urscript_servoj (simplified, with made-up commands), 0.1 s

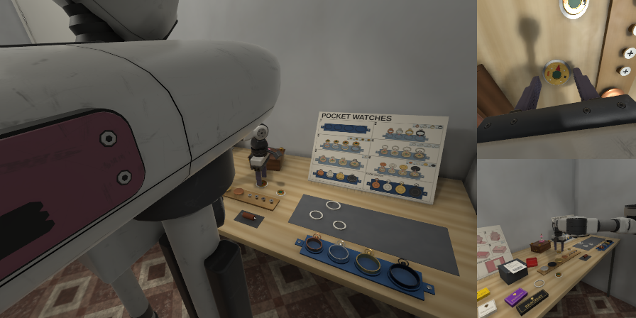R joints -64 94 95 105 87 84 41, 723 103 30, 0 0 -100, -99 -14 0, 56. Torso joints 585. Base. Camera 6 -291 548, 73 51 -45, 52 -84 -11
servoj([-1.1197, 1.6452, 1.6578, 1.8312, 1.5216, 1.4701, 0.7227])
rq_move(124)
set_torso([0.585])
set_base([0.000, 0.000, 0.0000])

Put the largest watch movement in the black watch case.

servoj([-1.1184, 1.6341, 1.6723, 1.8302, 1.5357, 1.4586, 0.7213])
